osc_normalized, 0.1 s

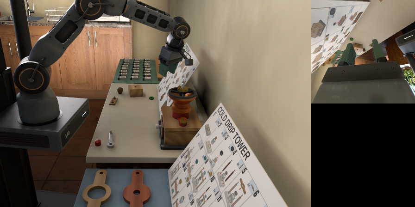R 516 233 218, -22 15 -96, -57 -82 0, 46. Base. Camera 574 -840 547, -9 91 -41, 99 11 3

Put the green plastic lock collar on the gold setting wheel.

[-0.064, 0.150, -0.056, -0.028, -0.052, 0.075, 0.02, 0.000, 0.000, 0.000]
